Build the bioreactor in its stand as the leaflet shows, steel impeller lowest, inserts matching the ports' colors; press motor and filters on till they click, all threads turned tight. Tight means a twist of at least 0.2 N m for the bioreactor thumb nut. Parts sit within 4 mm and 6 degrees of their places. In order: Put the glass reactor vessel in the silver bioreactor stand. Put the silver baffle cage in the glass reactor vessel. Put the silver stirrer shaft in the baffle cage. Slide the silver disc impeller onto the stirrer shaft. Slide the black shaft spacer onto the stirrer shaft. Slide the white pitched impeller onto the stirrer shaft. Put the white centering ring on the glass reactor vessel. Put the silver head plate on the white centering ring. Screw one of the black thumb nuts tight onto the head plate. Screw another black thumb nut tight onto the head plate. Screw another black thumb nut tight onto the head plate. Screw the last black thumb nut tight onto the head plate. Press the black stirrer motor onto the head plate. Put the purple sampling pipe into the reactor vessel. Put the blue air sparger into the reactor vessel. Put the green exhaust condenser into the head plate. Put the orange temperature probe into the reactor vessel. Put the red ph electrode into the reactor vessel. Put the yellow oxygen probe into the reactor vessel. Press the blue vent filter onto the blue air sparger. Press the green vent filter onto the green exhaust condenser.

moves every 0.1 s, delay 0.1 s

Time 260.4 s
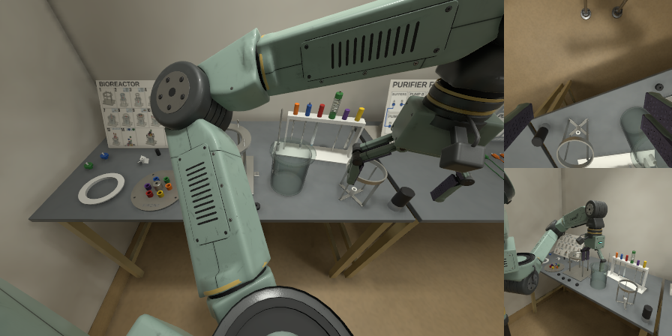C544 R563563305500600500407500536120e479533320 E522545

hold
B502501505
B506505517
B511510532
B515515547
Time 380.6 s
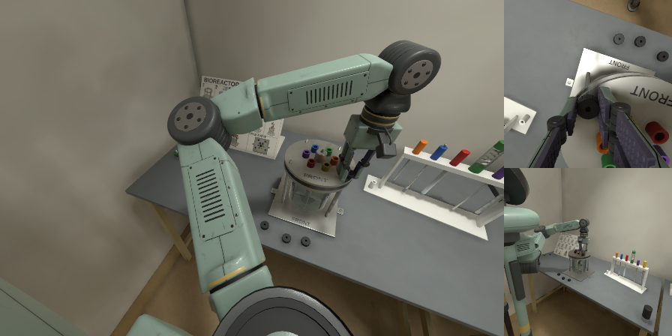C544 R564586336500600500401500517024e478549327 E522545

R500500500500556500500
R500500500500552500510e503506503
R500500501500534500509
R500500500500515500500
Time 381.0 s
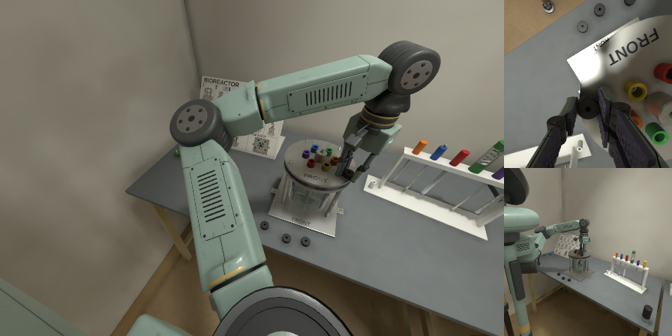C544 R564586336500600500445500584026e478550328 E522545

hold
hold
hold
hold
hold
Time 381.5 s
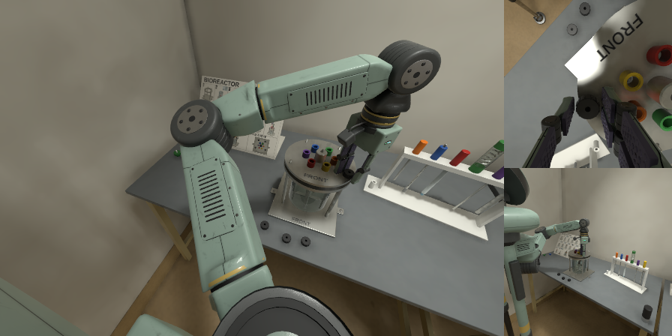C544 R564585336500600500457500590033e478551328 E522545

R500500500500477500500
R500500500500454500500e496479491
R500500500501446500500
R499500500500444500500
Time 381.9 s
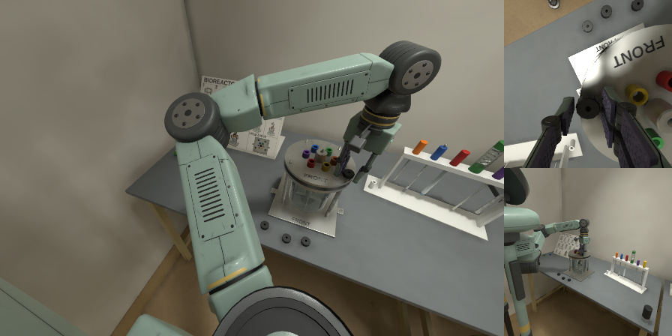C544 R564586336500600500423500564033e477547326 E522545

R499500500500444500500e498486492
R500499500500444500500e500492496
R501499500500445500500e500500500
R500500500500444500500e500501500
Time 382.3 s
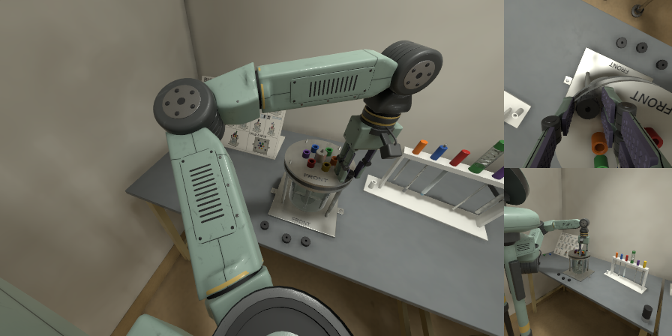C544 R564586336500600500400500495033e477540323 E522545

R500501500500444500500e499503501
R500500501500445500500e499496498
R500500500500445500500e499498499
R500500500500444500500e500502501
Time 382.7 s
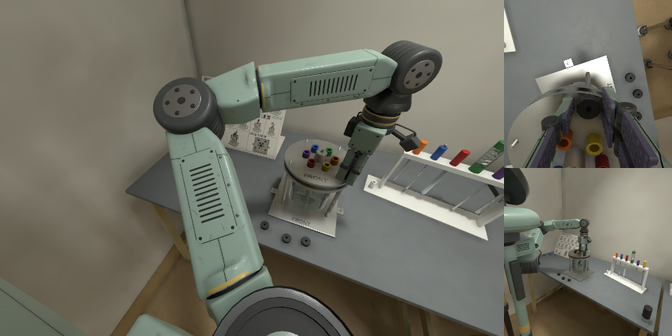C544 R564586336500600500445500416033e477540323 E522545

R500500500500444500500e499499499
R500500500501444500500e500501500
R500500500501445500500e500500500
R500500500500446500500e500501501
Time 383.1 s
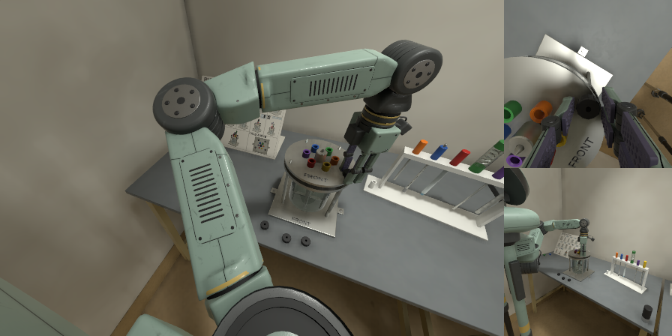C544 R564585336500600500526500403033e477540323 E522545

R500500500500444500500e500502501
R500500500500444500500e500500500
R500500500500445500500e500501501
R500500500500445500500e500500500
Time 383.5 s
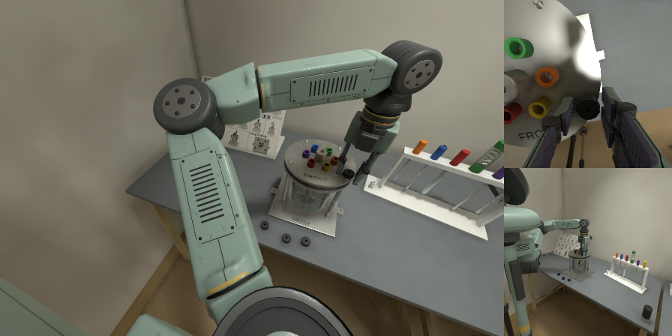C544 R564585336500600500584500445033e477540323 E522545

R500500500500445500500e500501500
R500500500500444500500e500502501
R500500500500445500500e501499500
R500500500500444500500e500498499
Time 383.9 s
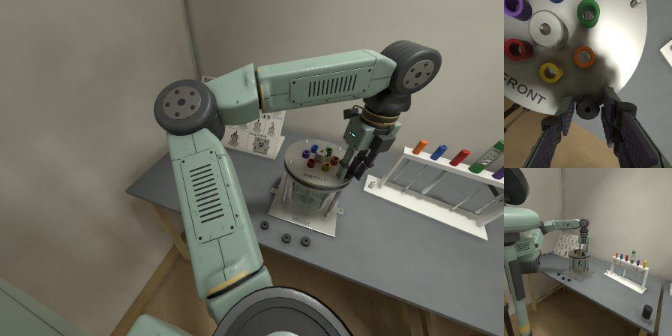C544 R564586336500600500597500525033e476540323 E522545

R500500500500443500500e499495497
R500500500500447500482
R500500500500466500500
R500499500500486500500
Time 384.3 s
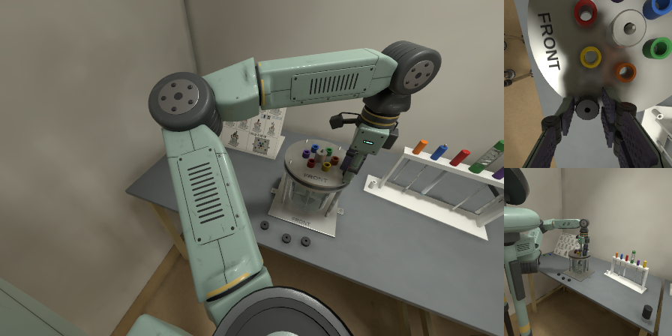C544 R564586336500600500542500591032e476537321 E522545

hold
R500500501
hold
hold
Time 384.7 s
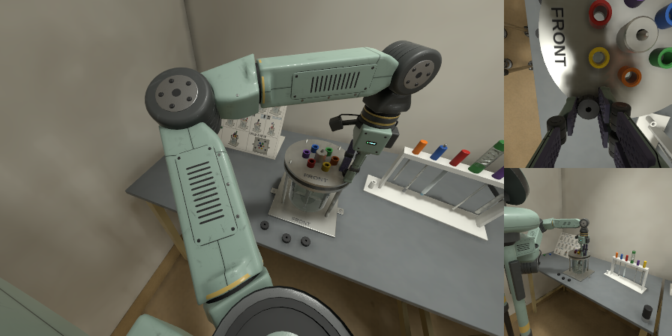C544 R564586336500600500536500593025e476535320 E522545

hold
hold
R500500501500523500500e501513508
R500500501500546500500
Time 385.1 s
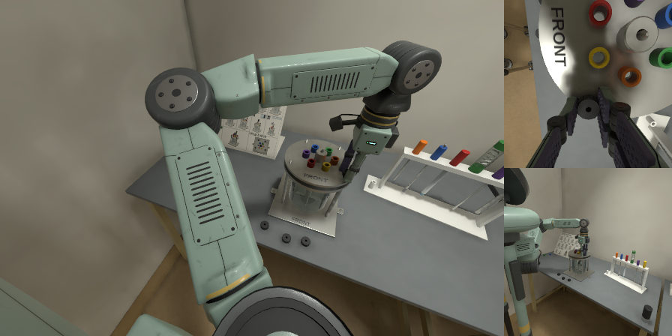C544 R564586336500600500540500592024e476535320 E522545

R500500501500555500500
R500500501500556500500
R500500501500556500500
R501500501500557500500e503512506
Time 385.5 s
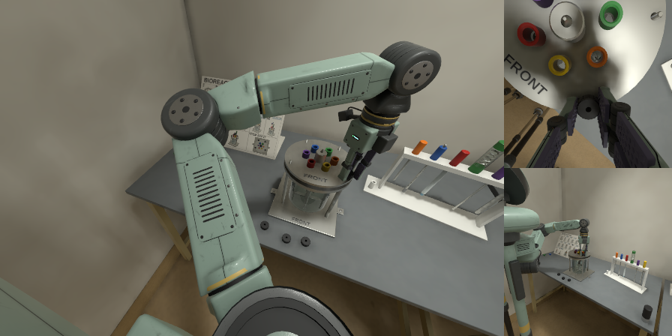C544 R564586336499600500594501535024e477545325 E522545

R501500501500557500500
R500500500500556500500e500501500
R500500500500555500500e499497498
R500500500500556500500e499497498
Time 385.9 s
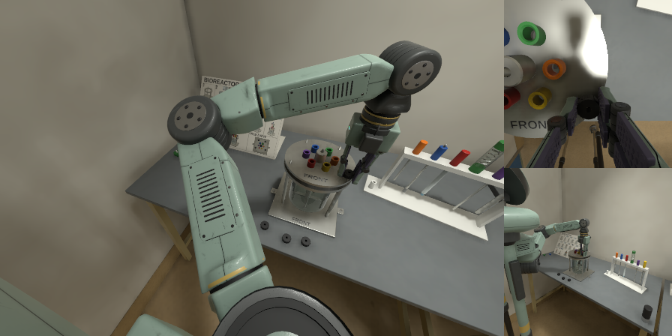C544 R564586336500600500588500453024e478549327 E522545

R500500500499556500500e500502501
R500500500499556500500e500499500
R500500500500555500500e501502501
R500500500500555500500e500501500
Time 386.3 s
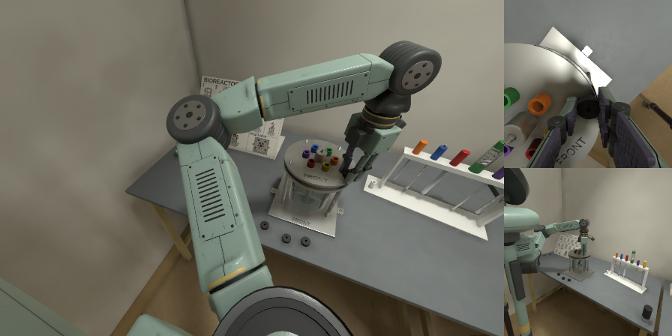C544 R564586336500600500524500403024e478548327 E522545

R500500500499555500500e499497499
R500500500499556500500e500499500
R500500500500555500500e500500500
R500500500500556500500e501502501
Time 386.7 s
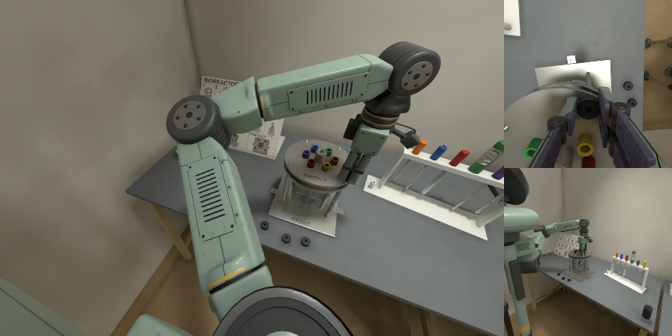C544 R564586336500600500445500417024e478548327 E522545

R500500500500556500500e501500500
R499500500500555500500e501501500
R499500500500556501500e500497499
R499500500500555501500e501501501
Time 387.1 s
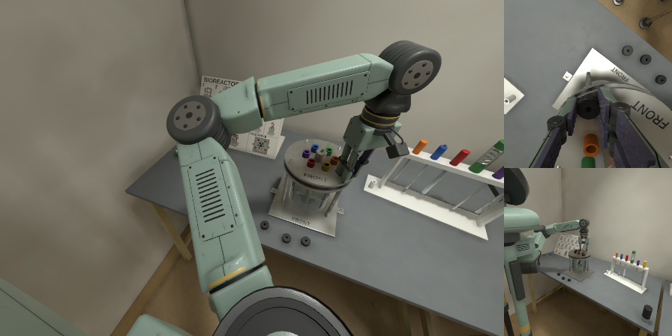C544 R564586336500600500401500485024e478548327 E522545

R499500500500555501500e500497499
R499500501500555501500e501502501
R499500501500555501500e501499500
R500500501500552501510e501501501
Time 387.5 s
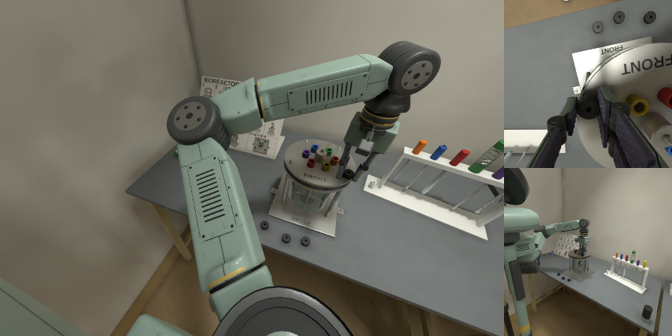C544 R564586336500600500423500564024e478549327 E522545

R500500501500533500509
R500500501500515500500
hold
hold
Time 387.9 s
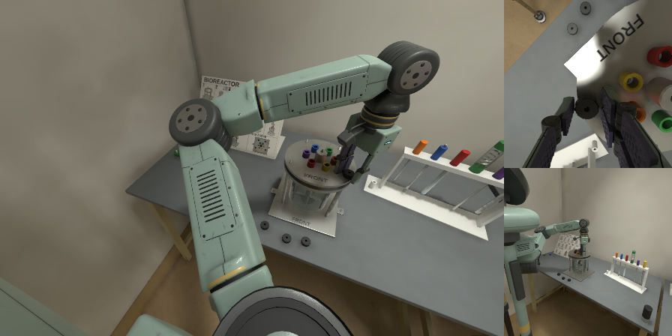C544 R564586336500600500456500590033e478550328 E522545

hold
hold
R500500500500477500500
R500500500500453500500
R499500500500445500500e496475488
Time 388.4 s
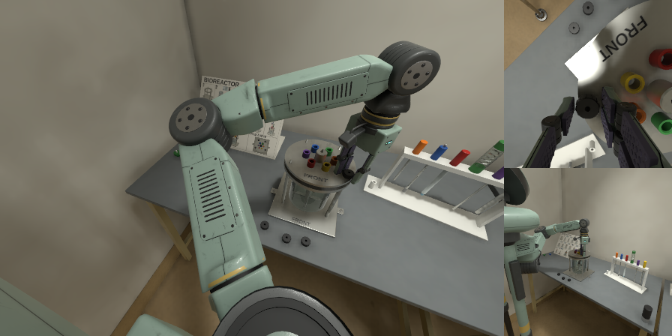C544 R564586336500600500444500583033e478549327 E522545

R499500500500446500500
R500500500500444500500e499489494
R500500500500445500500e500494497
R500500500500444500500e501499500
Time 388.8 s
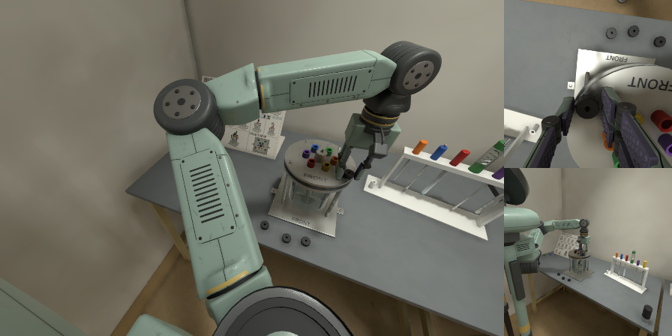C544 R564586336500600500401500515033e477540323 E522545

R500499500500444500500e499499499
R500500500500445500500e499501500
R500500500500445500500e500502501
R500500500500444500500e499500500
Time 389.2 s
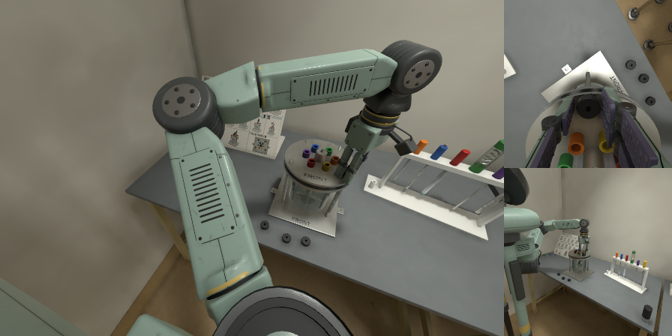C544 R564586336500600500423499437033e477540323 E522545

R500500500501445500500e500502501
R500500500501445500500e500500500
R500500500500445500500e500500500
R500500500500445500500e500502501
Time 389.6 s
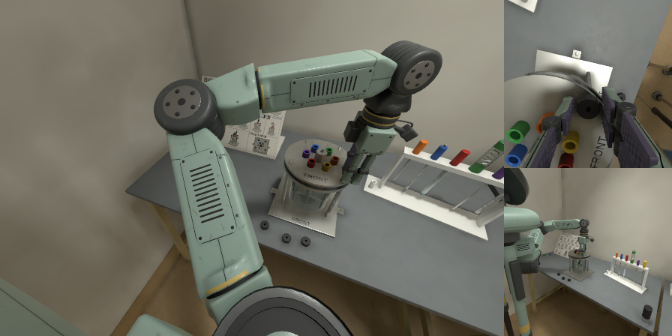C544 R564586336500600500496500400033e477540323 E522545

R500500500500445500500e500499500
R500500500500445500500e499498499
R500500500500444500500e499496498
R500501500500446500500e500501500
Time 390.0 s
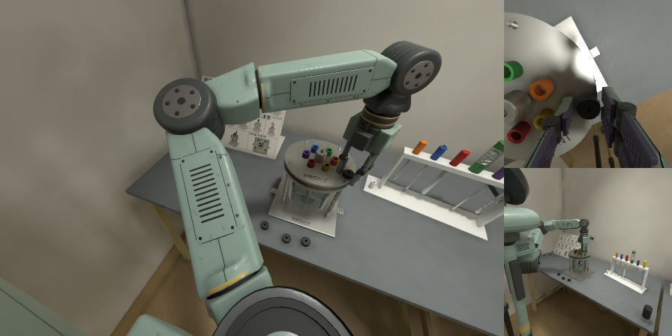C544 R564586336500600500572500431033e476540323 E522545

R500500500500444500500e500500500
R500500500500445500500e500501500
R500500500500445500500e500502501
R500500500500445500500e500500500
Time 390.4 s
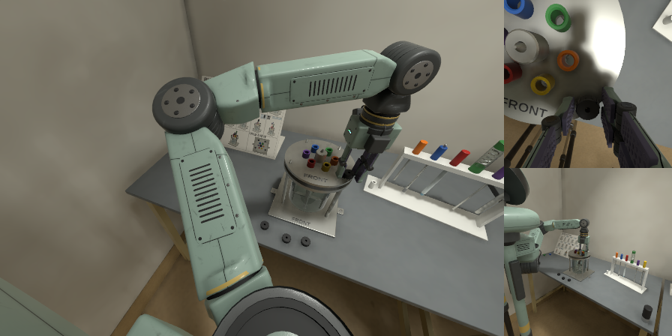C544 R564586336500600500600500506033e476540322 E522545

R500500500500444500500e501501501
R500500500500444501500e500496498
R500500500500448500482
R500500500500466500500
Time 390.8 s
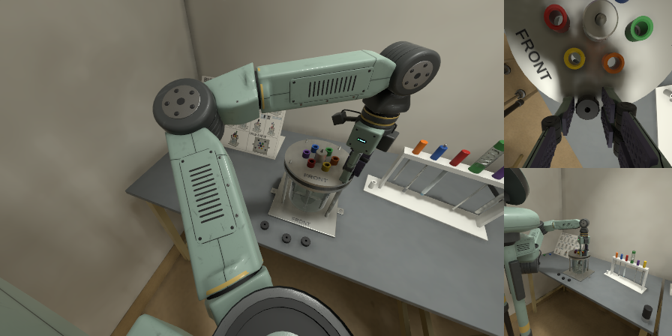C544 R564586336500600500563500578033e476539322 E522545

R500499499500485500500
hold
hold
hold
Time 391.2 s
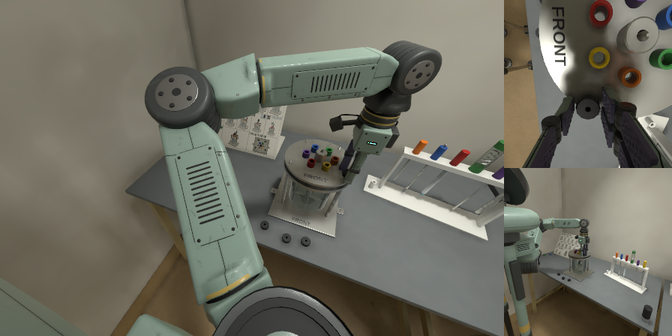C544 R564586336500600500535500594033e476535320 E522545

hold
hold
hold
R500500500500523500500
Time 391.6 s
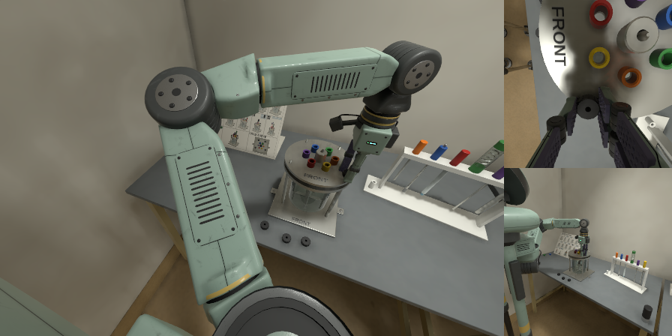C544 R564586336500600500535500594025e476535320 E522545

R500500500500546500500e501523513
R500500501500555500500
R500500501500555500500
R500500501500554500500
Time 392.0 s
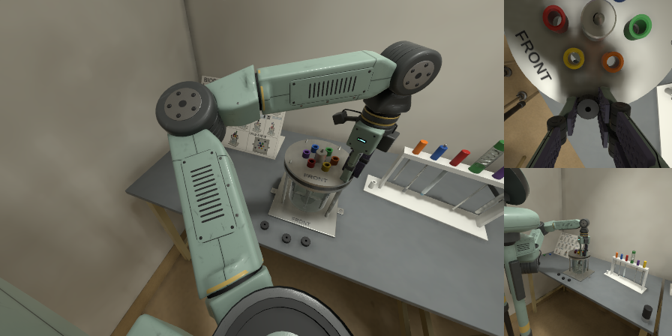C544 R564586336500600500579500561024e477543324 E522545

R500500500500555500500e502514506
R500500500500555500500e501507503
R500500500500555500500e499498499
R500500501500555500500e500500500
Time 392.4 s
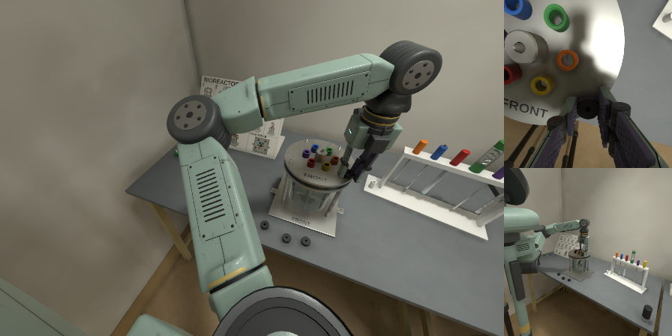C544 R564586336500600500599500483024e478549327 E522545

R500500501499556500500e499499499
R500500500499555500500
R500500500500555500500e500500500
R500500500500555500500e499497499
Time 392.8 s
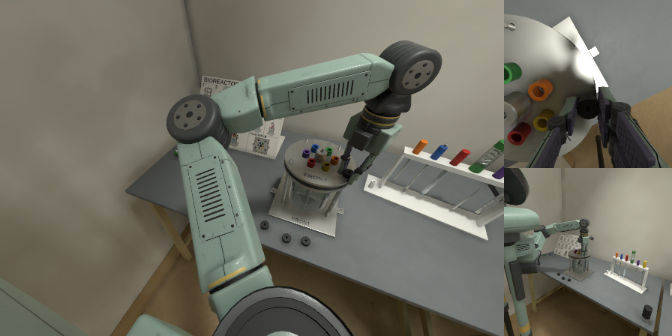C544 R564586336500600500554500416024e478549327 E522545

R500500500500557500500e499495498
R500500500499556500500e500500500
R500500500499556500500e500501500
R500500500499556500500e501502501
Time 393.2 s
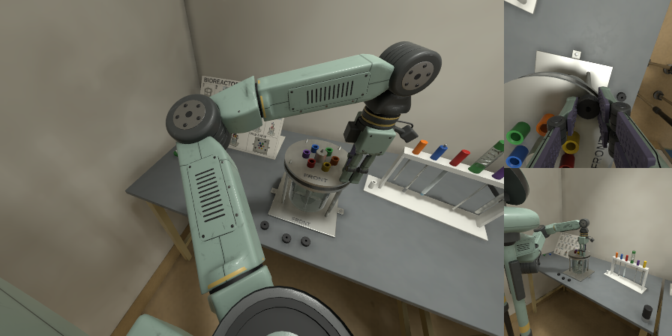C544 R564586336500600500474500404024e478548327 E522545

R500500500499556500500e501501501
R500500500499555500500e500497499
R500500500500555501500e501499500
R500500500500556501500e501499500
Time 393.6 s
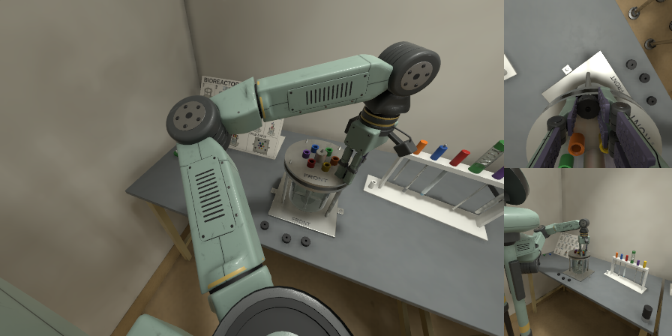C544 R564586336500600500411500455024e477548327 E522545

R500500500500556500500e501502501
R500500500500556500500e501500500
R500500500500555501500e501501501
R500500500500556501500e501500501
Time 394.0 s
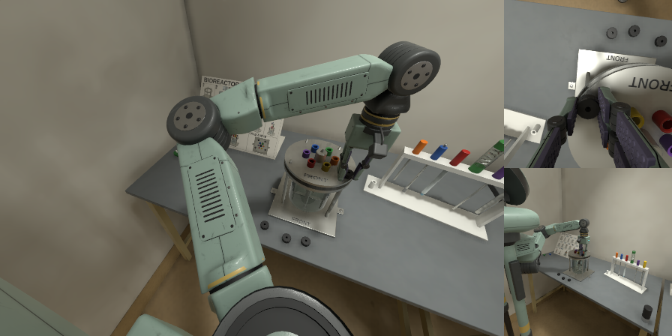C544 R564586336500600500406500535024e478548327 E522545

R500500500500553500510e501499500
R500500501500535500509
R500500501500514501500
R500500500500504501500
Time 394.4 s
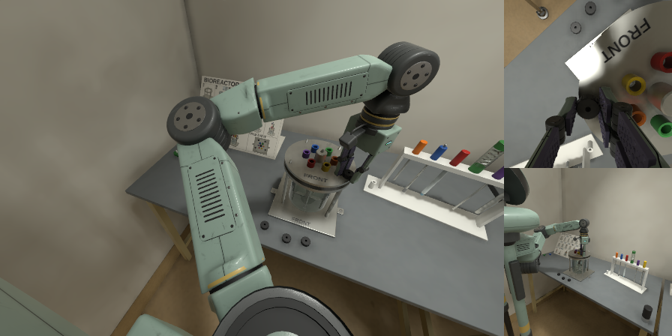C544 R564586336500600500450500586027e478549327 E522545

hold
hold
hold
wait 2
R500500500500477500500
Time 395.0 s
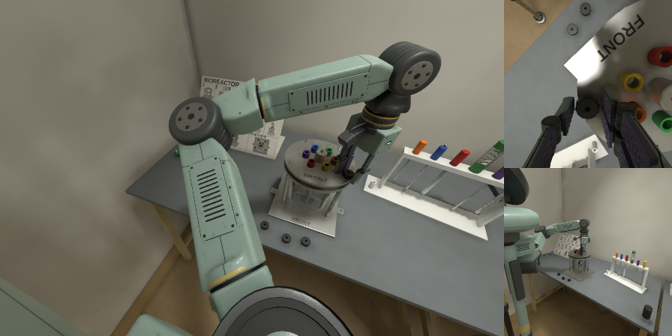C544 R564586336499600500455500589033e478549327 E522545

R500500500500454500500
R500500500500445500500
R500500500500444500500e495475487
R500500500500444500500e497487493
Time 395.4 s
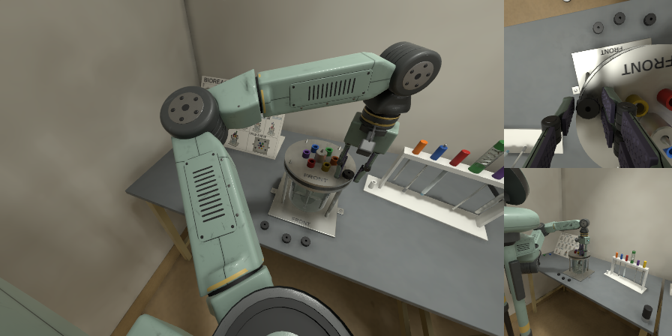C544 R564586336499600500410500544033e477544325 E522545

R500499500501444500500e498497498
R500500500501445500500e499501500
R500500500500445500500e499502501
R500500500500445499500e499501500
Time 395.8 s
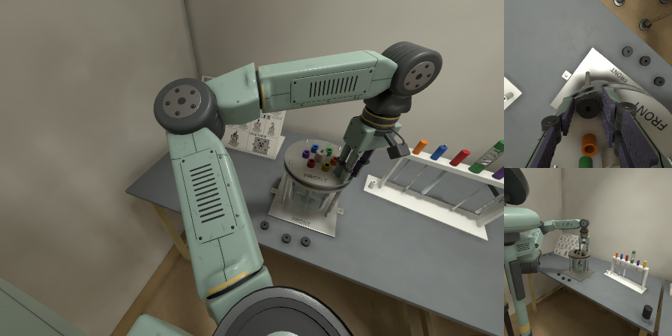C544 R564586336499600500407499463033e477540323 E522545

R500500500500444500500e499503501
R499500500500444500500e500500500
R500500500500445500500e500500500
R500500500500445500500e500496498
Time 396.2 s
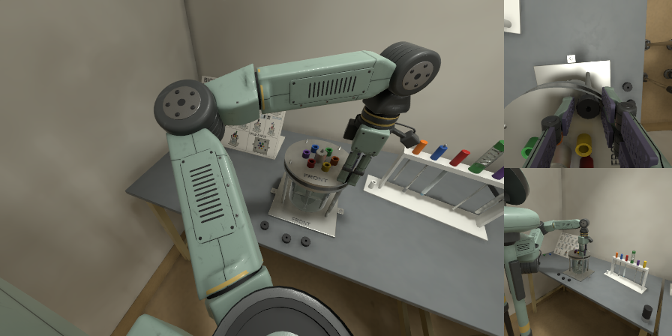C544 R564586336500600500466500406033e476541323 E522545

R500500500500446500500e500498499
R500500500500445500500e500501500
R500501500500444500500e500499499
R500500500500444500500e500502501
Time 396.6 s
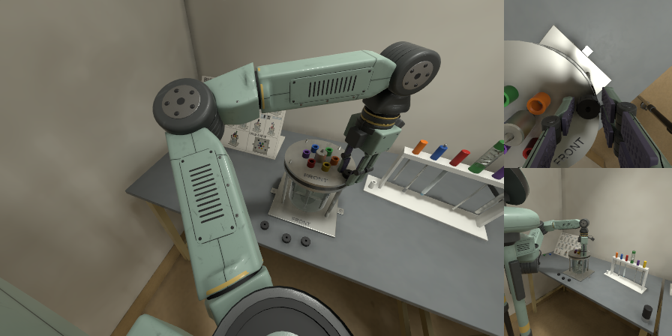C544 R564586336500600500546500411033e476540323 E522545

R500499500501445500500e500501501
R500500500500445500500e500502501
R500501500500445500500e501502501
R500500500500445500500e500499499
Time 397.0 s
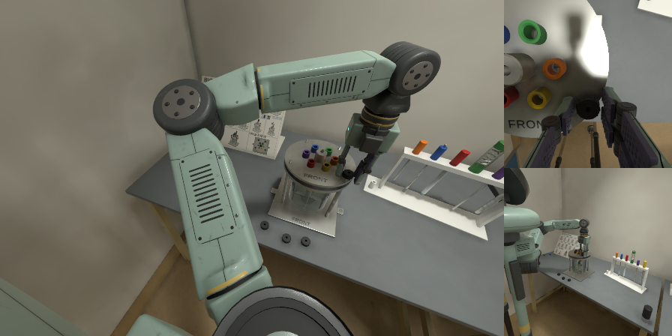C544 R564586336500600500597500476033e476540323 E522545

R500500500500445500500e501501501
R500500500500444500500e500500500
R500500500500444500500e501501501
R500500500500445500500
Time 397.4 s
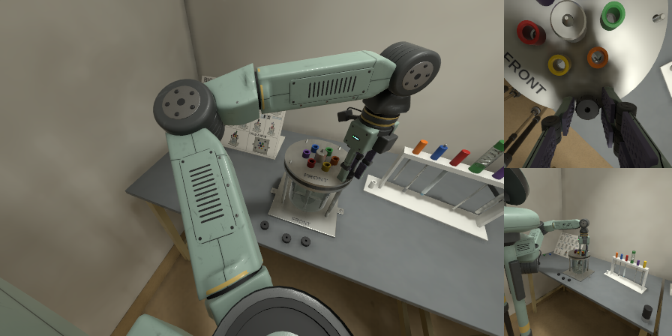C544 R564586336500600500583500556033e476540323 E522545

R500500500500448500482e499489494
R499500500500466500500
R500500500500485500500
hold
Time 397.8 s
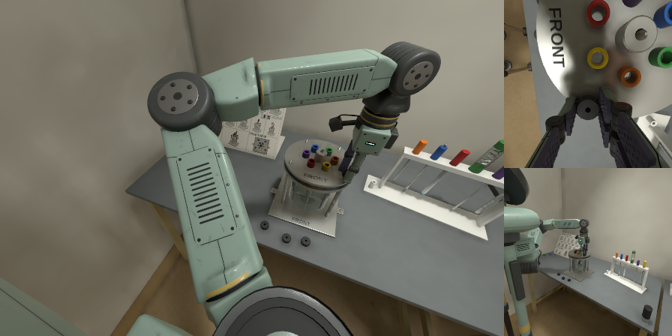C544 R564586336500600500535500594025e476537321 E522545

hold
R501500501500524500500e501514508
R501500501500547500500
R501500501500556500500
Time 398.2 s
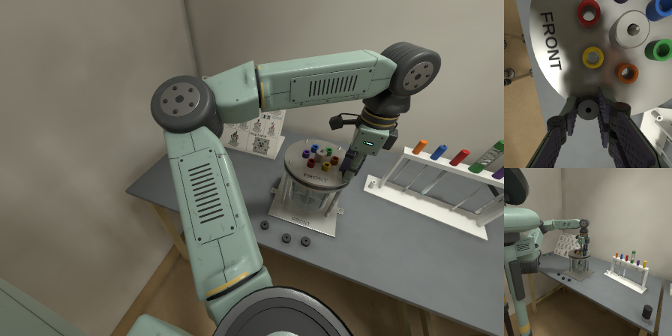C544 R564586336500600500555500584024e476539322 E522545

R501500500500556500500
R501500500499557500500
R501500500499556500500e502510505
R501500500499557500500e500499500
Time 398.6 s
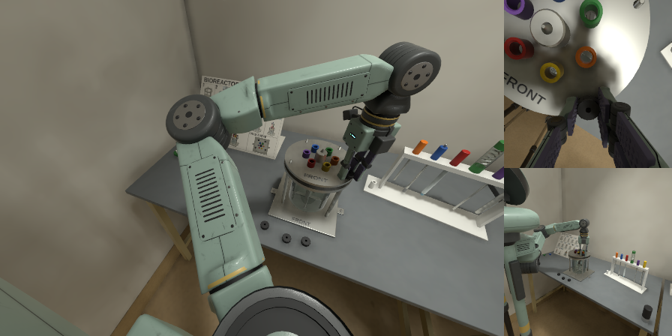C544 R564586336500600500599500516024e478548327 E522545

R500500500500557500500e500500500
R500500500500556500500e500500500
R500500500500555500500e501500500
R500500499500555500500e500500500
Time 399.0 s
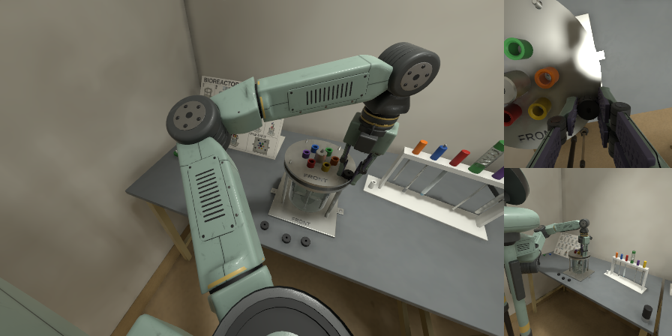C544 R564586336500600500577500437024e478548327 E522545

R500500500500556500500e501502501
R500500500500556500500e500497499
R500500500500556500500e501500500
R499500500500556500500e500499499
